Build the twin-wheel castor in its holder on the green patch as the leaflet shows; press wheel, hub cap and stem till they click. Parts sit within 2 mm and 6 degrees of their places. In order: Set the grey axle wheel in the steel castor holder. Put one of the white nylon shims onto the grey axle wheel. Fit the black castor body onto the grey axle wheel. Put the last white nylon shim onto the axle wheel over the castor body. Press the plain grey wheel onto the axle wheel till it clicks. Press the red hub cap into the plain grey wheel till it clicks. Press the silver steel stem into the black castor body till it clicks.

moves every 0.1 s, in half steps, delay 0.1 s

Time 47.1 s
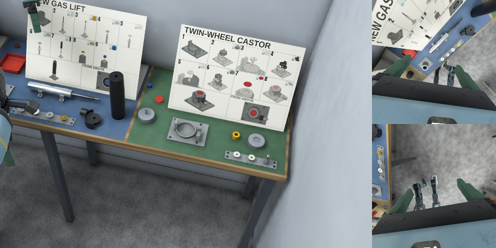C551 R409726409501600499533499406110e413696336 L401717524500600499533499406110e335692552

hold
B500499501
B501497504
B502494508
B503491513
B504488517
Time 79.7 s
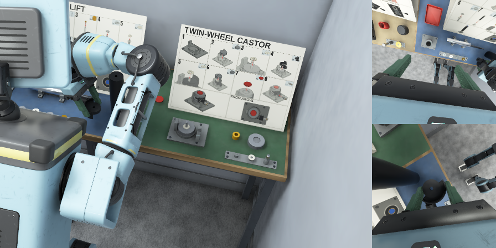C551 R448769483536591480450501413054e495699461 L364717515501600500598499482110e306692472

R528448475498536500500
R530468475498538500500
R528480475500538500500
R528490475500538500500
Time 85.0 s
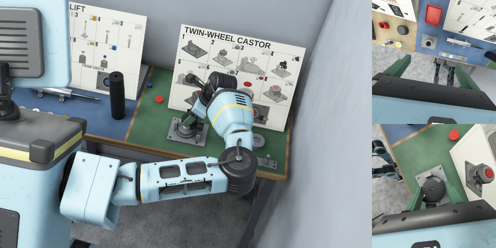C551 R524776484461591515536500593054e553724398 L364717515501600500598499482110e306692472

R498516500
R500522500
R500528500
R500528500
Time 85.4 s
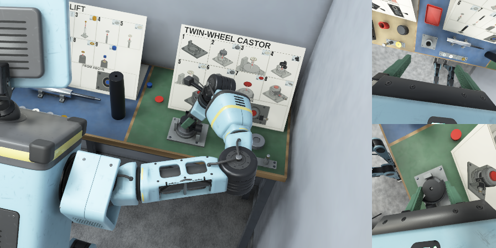C551 R523780484461591514534500594054e553725399 L364717515501600500598499482110e306692472

R500522500
hold
hold
R500502500
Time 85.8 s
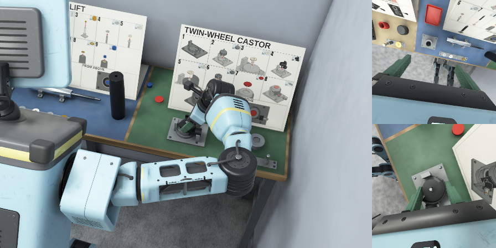C551 R524784484461591514535500594054e553726399 L364717515501600500598499482110e306692472

hold
hold
R500502500500500500511
hold
hold
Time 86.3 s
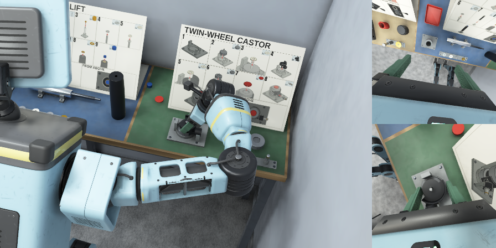C551 R524784484461591514535500594065e553726399 L364717515501600500598499482110e306692472

hold
R500492500
R500480500
R508466497500500498500
R519454491497500496500
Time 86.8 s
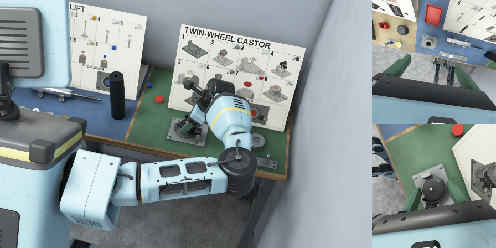C551 R524781484461591514534500594065e553725399 L364717515501600500598499482110e306692472

R541456479497502492463
R571472464493504485500
R590490455491506481500e503498467
R595500452491506481500
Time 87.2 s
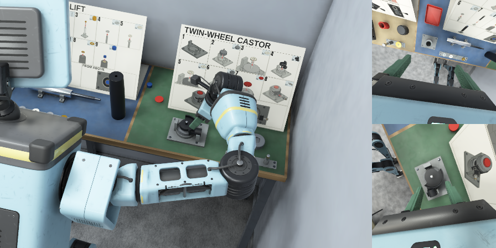C551 R535773478469594512536500593041e553725393 L364717515501600500598499482110e306692472

R595504452491504479500
R595506450491504479500
R595504452491504479500
R595504450491504479500
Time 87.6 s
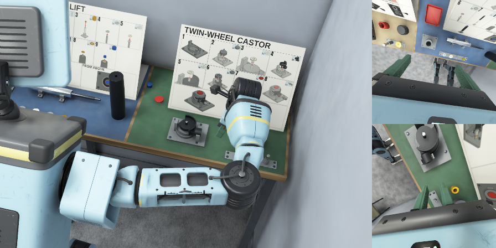C551 R554774469482598507540500592028e554726388 L364717515501600500598499482110e306692472

R592510453491506479500
R582522458493506481500
R560528470494502487500
R532528485497500492500
